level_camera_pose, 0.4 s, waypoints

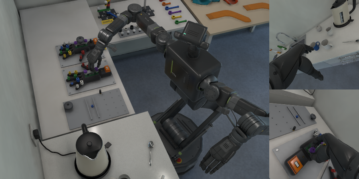R -198 1313 1205, 1 100 1, -70 1 -71, 24, tips 10 27 124, 25 65 125, 7 68 126, -10 40 58, -22 40 52. L 357 1051 481, 0 100 0, 83 0 55, 96, tips 15 12 123, 21 -106 124, 4 -106 125, -13 -107 122, -28 -104 102. Base. Camera 2250, 3 78 62, 100 -4 0
R450828551501600501430501429024t500500500i500500500m500500500r500500500l500500500 L589763370500600500583500555096t500500500i500500500m500500500r500500500l500500500 B500500500

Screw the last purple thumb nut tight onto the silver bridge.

R450828551500600500472500404026t504499500i500503500m499501500r500501507l500500505
